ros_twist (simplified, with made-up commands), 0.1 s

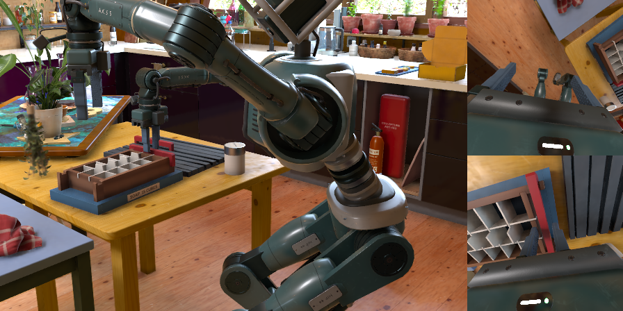R 444 -320 98, 1 1 -100, -58 -82 -1, 29. L 482 196 330, 0 0 -100, 0 -100 0, 110. Base. Camera 184 1298 564, 0 -96 -29, -100 0 0

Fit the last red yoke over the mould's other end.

right_twist: {linear: {x: 0.005, y: -0.057, z: 0.078}, angular: {x: 0.00, y: 0.00, z: 0.00}}
right_gripper: {position: 0.029}
left_twist: {linear: {x: 0.000, y: 0.000, z: 0.000}, angular: {x: 0.00, y: 0.00, z: 0.00}}
left_gripper: {position: 0.110}
cmd_vel: {linear: {x: 0.000, y: 0.000}, angular: {z: 0.00}}
